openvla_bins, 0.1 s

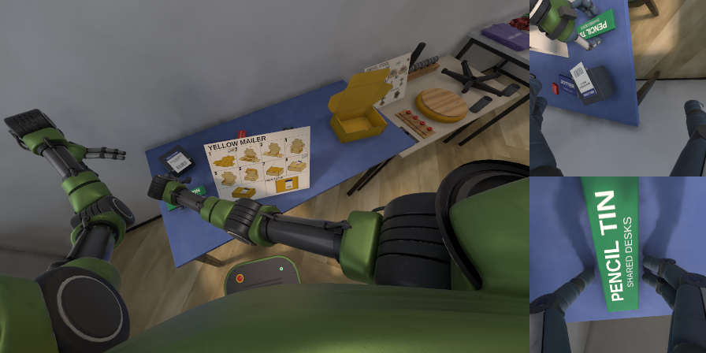R -381 100 869, 1 52 86, 49 74 -45, 61, tips 0 -39 145, 12 40 147, -12 39 147. L -600 -38 734, 49 34 81, -85 39 35, 126, tips 0 92 135, 12 -93 134, -12 -92 135. Base. Camera 825, 0 -49 -87

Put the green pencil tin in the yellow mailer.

128 128 128 128 128 128 85 128 133 128 128 124 128 128 124 128 128 128 128 128 128 128 255 128 128 128 128 128 128 128 128 128 128 128 128
